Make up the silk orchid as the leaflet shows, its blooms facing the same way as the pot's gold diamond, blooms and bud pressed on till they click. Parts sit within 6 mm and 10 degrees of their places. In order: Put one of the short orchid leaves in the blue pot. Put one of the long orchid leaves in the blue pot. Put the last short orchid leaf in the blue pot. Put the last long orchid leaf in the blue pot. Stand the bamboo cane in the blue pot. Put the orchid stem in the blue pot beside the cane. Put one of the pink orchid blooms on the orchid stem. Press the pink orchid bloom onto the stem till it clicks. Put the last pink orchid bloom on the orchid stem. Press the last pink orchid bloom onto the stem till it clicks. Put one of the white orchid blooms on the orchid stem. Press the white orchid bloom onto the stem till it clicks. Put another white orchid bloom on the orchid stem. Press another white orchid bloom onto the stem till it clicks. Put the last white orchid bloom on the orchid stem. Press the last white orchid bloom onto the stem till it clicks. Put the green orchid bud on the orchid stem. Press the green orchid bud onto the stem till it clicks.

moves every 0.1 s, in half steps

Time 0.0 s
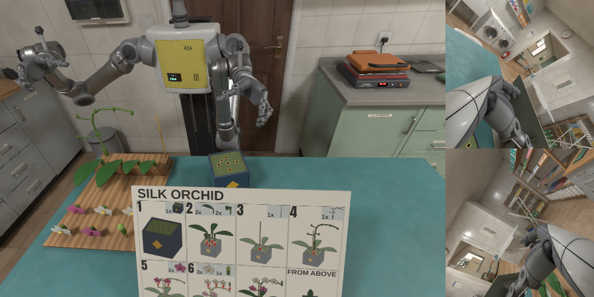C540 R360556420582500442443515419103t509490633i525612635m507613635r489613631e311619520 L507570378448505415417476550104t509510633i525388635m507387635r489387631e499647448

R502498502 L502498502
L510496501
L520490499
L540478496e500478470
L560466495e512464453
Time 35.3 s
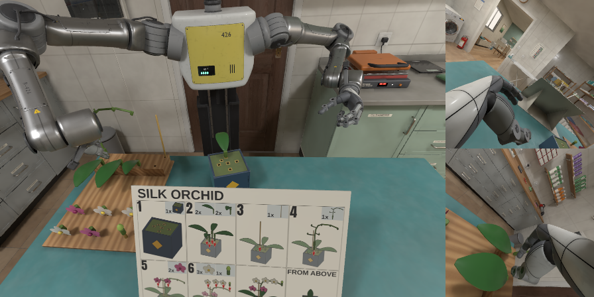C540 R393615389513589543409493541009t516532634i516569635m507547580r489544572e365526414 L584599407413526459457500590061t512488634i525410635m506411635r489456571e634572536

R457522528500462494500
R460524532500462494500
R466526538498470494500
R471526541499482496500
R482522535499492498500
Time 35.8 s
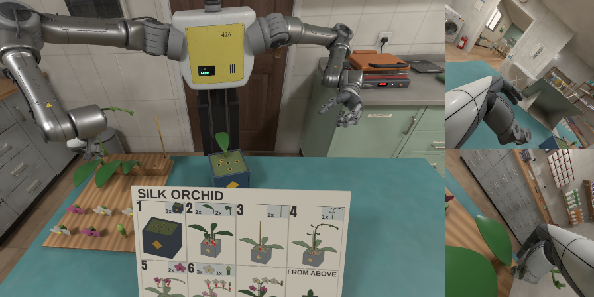C540 R382623398505589545401500511009t516532634i516569635m507547580r489544572e358526422 L584599407413526459457500590061t512488634i525410635m506411635r489456571e634572536

R491518524
R497510511
hold
hold
hold
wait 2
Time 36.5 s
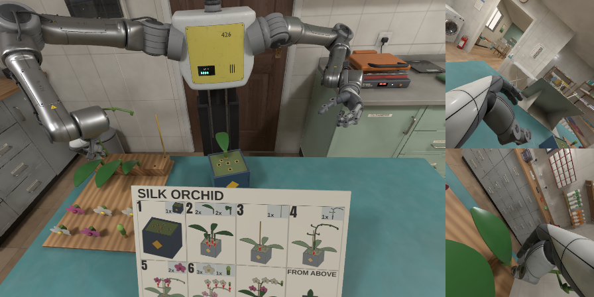C540 R381625401504589545400500510009t516532634i516569635m507547580r489544572e357527423 L584599407413526459457500590061t512488634i525410635m506411635r489456571e634573536

hold
R501500502
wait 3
R501506502498498501500
R502516499498496501500
R502526499e511508482
R499528498
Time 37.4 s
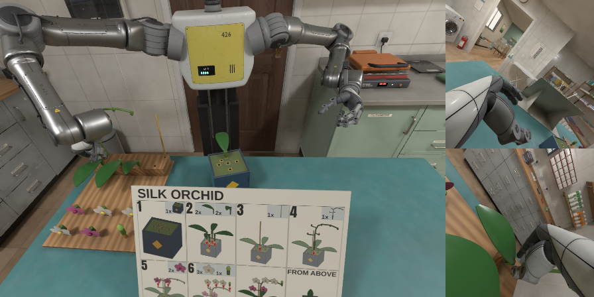C540 R381629401503589545400500508009t516532634i516569635m507547580r489544572e358528421 L584599407413526459457500590061t512488634i525410635m506411635r489456571e634573536

R500526500498500501500
R500520500
hold
hold
R499498503
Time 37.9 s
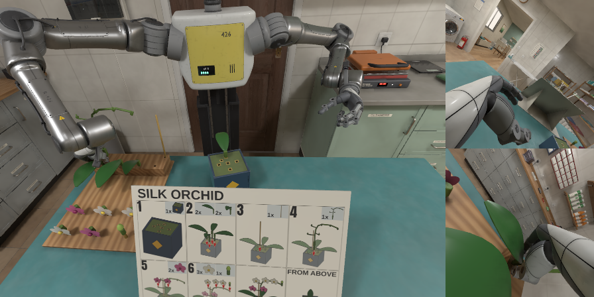C540 R381633400503590544400499508009t516532634i516569635m507547580r489544572e359530419 L584599407413526459457500590061t512488634i525410635m506411635r489456571e634572536

hold
Rt500502500i500498500
Rt501505500i501495500
Ri501495500
Rt501505500i501495500
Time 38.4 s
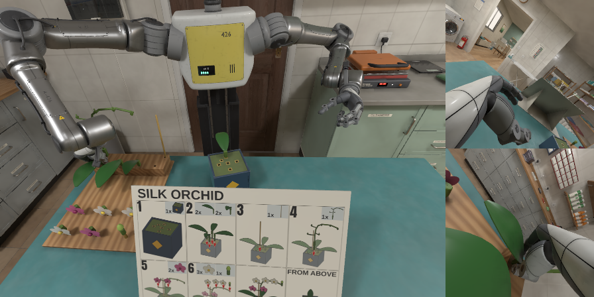C540 R381633400503590544400499508002t516537634i517565636m507547580r489544572e359530419 L584599407413526459457500590061t512488634i525410635m506411635r489456571e634572536

Rt501504500i501495500
Rt500500499i500495500
Rt500504498i500495498
Rt501513496i501488495m500500498r500500497
Rt502523492i503482492m500500496
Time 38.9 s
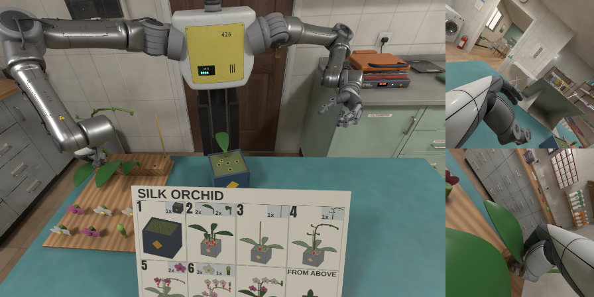C540 R381633400503590544400499508000t516538634i517561635m507547579r489544570e359530419 L584599407413526459457500590061t512488634i525410635m506411635r489456571e634572536

Rt503524491i504480491r500500497
Rt502523491m500500497r500500497
Rt502522492m500500497r500500497
Rt502521492i501479491m500500497r500500497
Rt502522492m500500497r500501497
